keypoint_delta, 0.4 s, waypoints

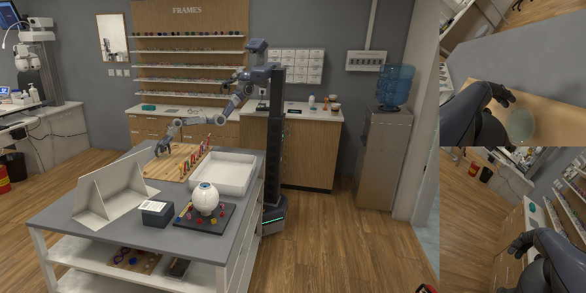R 39 557 2698, -13 99 8, -87 -15 46, 54, tips 15 12 125, 24 81 125, 6 81 126, -10 41 66, -21 39 60. L -407 815 1882, 0 100 0, 82 0 57, 76, tips 15 -1 125, 24 -93 126, 6 -92 125, -10 -40 66, -21 -39 59. Base. Camera 1688, -1 38 93, 100 2 0

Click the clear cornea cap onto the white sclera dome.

R500500500504501498496499502t500500500i500500500m500501500l500500500 L500509500489500493510499507t500494500i500507500m500508500l501500499 B500500500
